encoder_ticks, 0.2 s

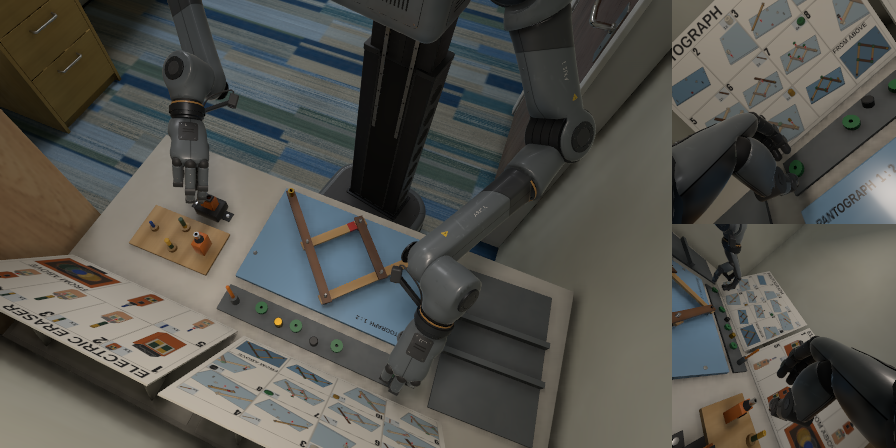R joints 17 62 -56 115 -9 -19 47, 533 -118 990, 46 11 -88, 58 72 39, 30, tips 17 23 123, 26 70 124, 6 70 124, -13 40 67. L joints 2 42 -18 93 22 -49 32, 559 384 878, 0 0 -100, -99 -13 0, 29, tips 17 -24 124, 26 -70 124, 6 -70 125, -13 -40 67. Torso joints 799. Base. Camera 753 355 1696, -40 -25 -88, -57 82 3
2237,2759,1414,3361,1940,1827,2588,30,17,23,123,26,70,124,6,70,124,-13,40,67,2072,2524,1838,3107,2295,1488,2413,29,17,-24,124,26,-70,124,6,-70,125,-13,-40,67,799,0,0,2048

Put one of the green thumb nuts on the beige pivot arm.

2237,2759,1414,3360,1941,1827,2588,31,17,23,123,26,70,124,6,71,124,-13,40,67,2086,2512,1828,3070,2291,1509,2407,29,17,-24,124,26,-70,124,6,-69,125,-13,-40,67,799,0,0,2048
